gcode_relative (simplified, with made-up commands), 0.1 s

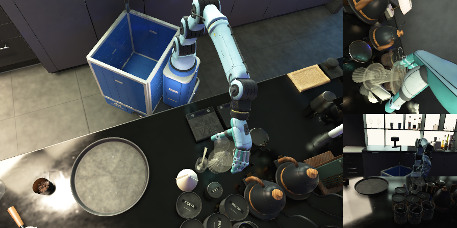R 692 -667 210, -30 -50 -81, 86 -52 0, 114, tips 18 -18 145, 25 125 148, 5 127 148, -15 127 144, -33 123 122. Camera 586 -1026 1120, -16 41 -90, 90 42 4

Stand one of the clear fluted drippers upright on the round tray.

G91 G1 X0.0 Y0.0 Z0.0 A0.0 B0.0 C0.0 S107.8
M100 (thumb) -0.1 2.9 1.0
M100 (index) 0.0 -3.5 0.1
M100 (middle) 0.0 -3.2 0.4
M100 (ring) 0.0 -3.2 -0.2
M100 (little) 0.1 -2.7 1.4
